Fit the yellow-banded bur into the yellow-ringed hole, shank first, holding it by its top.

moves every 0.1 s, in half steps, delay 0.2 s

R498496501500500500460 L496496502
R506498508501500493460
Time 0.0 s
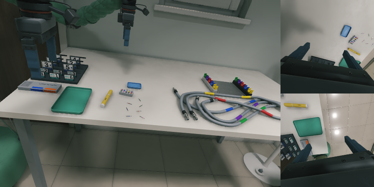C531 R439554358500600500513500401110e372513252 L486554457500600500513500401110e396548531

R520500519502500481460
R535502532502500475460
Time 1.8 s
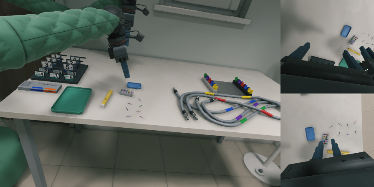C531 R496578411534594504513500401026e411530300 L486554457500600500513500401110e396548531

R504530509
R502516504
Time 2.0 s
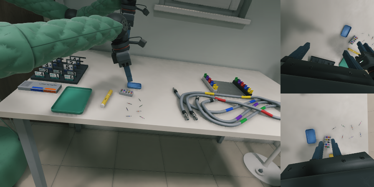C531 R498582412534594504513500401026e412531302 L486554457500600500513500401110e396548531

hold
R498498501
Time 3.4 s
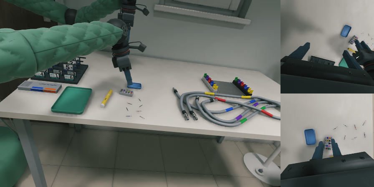C531 R498586413534594504513500401026e412533303 L486554457500600500513500401110e396548531

R495530504
R495530504
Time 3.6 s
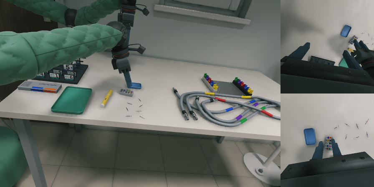C531 R498589414534594504513500401026e412534304 L486554457500600500513500401110e396548531

R497522503
R496512502
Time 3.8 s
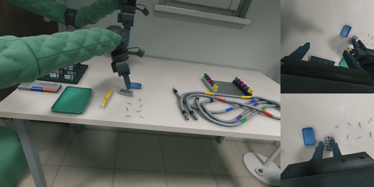C531 R497593414534594504513500401026e411536304 L486554457500600500513500401110e396548531

R498504501
hold
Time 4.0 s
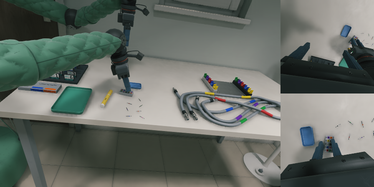C531 R497595414534594504513500401026e411537304 L486554457500600500513500401110e396548531

hold
hold
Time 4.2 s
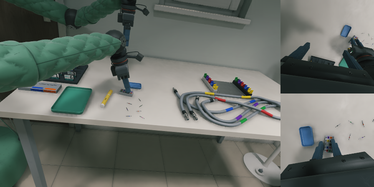C531 R497595414534594504513500401026e411537304 L486554457500600500513500401110e396548531

R497496503500500500474
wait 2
R498496501
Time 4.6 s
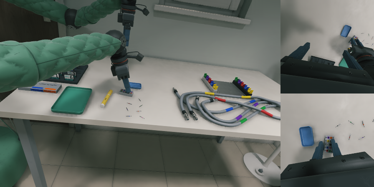C531 R497595414534594504513500401026e411537304 L486554457500600500513500401110e396548531

hold
hold
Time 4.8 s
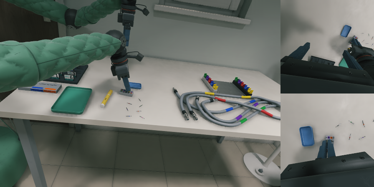C531 R497595414534594504513500401001e411537304 L486554457500600500513500401110e396548531

hold
hold
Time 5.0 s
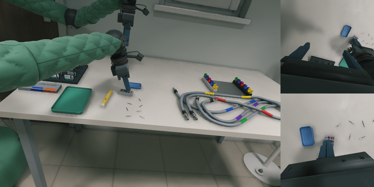C531 R497595414534594504513500401001e411537304 L486554457500600500513500401110e396548531

hold
hold
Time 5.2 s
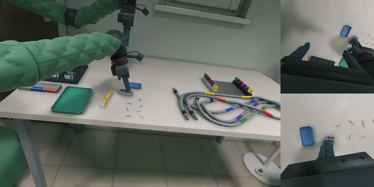C531 R497595414534594504513500401001e411537304 L486554457500600500513500401110e396548531

hold
hold
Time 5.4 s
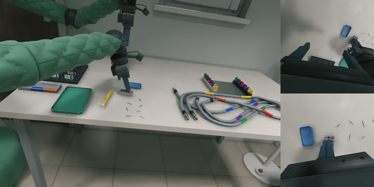C531 R497595414534594504513500401001e411537304 L486554457500600500513500401110e396548531

hold
hold
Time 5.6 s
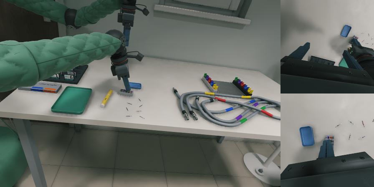C531 R497595414534594504513500401001e411537304 L486554457500600500513500401110e396548531

R498494501
R498490501
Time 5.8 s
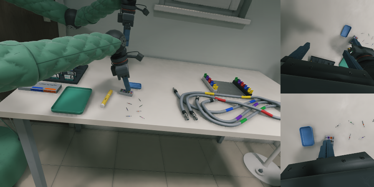C531 R497595414534594504513500401001e411537304 L486554457500600500513500401110e396548531

R498486501
R496484502
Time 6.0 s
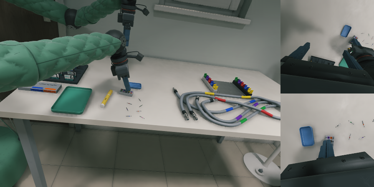C531 R497594414534594504513500401001e411537304 L486554457500600500513500401110e396548531

R496484502
R498484501
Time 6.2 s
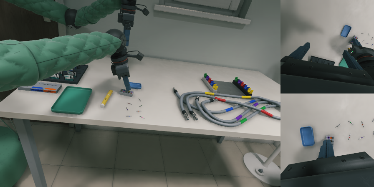C531 R497593414534594504513500401001e411536304 L486554457500600500513500401110e396548531

R503484501
R504486500
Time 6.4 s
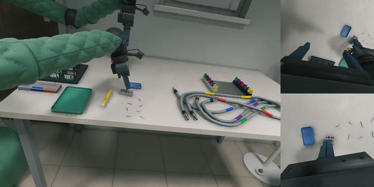C531 R497592414534594504513500401001e411536304 L486554457500600500513500401110e396548531

R509492500
R511498499
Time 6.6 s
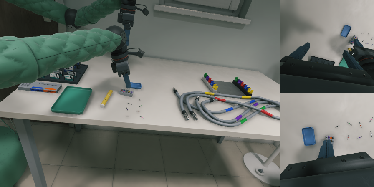C531 R498591414534594504513500401001e412535304 L486554457500600500513500401110e396548531

R507502501
R503504501
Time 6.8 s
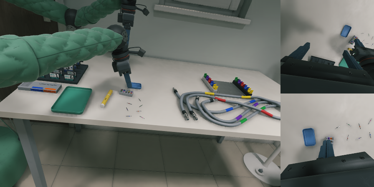C531 R499590414534594504513500401001e412535305 L486554457500600500513500401110e396548531

hold
hold
